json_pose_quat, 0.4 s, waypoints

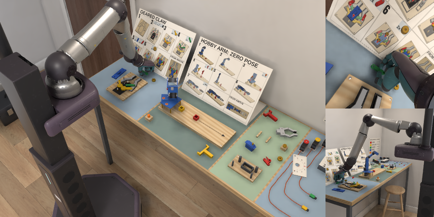R 626 150 2, 0 0 -100, 100 2 0, 1, tips 18 34 106, 18 57 108, 7 43 66, -10 41 58, -21 40 53. Base. Camera -392 -955 1248, 50 48 -72, 67 -74 -3
{"arm": {"position": [0.626, 0.150, 0.002], "rotation": [0.001, -0.698, -0.716, 0.001], "gripper": 0.001, "thumb": [0.018, 0.034, 0.106], "index": [0.018, 0.057, 0.108], "middle": [0.007, 0.043, 0.066], "ring": [-0.010, 0.041, 0.058], "little": [-0.021, 0.040, 0.053]}, "base": [0.000, 0.000, 0.000]}

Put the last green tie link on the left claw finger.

{"arm": {"position": [0.626, 0.150, 0.026], "rotation": [-0.001, -0.702, -0.712, 0.002], "gripper": 0.000, "thumb": [0.018, 0.037, 0.105], "index": [0.019, 0.052, 0.105], "middle": [0.007, 0.044, 0.063], "ring": [-0.010, 0.041, 0.057]}}
